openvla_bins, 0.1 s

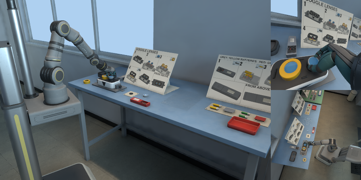R -183 -104 1624, -5 63 77, 99 -8 13, 19, tips 12 18 104, 13 61 105, 5 38 53. Base. Camera 586, -2 -93 -37

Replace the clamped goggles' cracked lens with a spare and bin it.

128 130 129 128 128 128 11 128 128 128 128 128 128 128 128 128 128 128 128
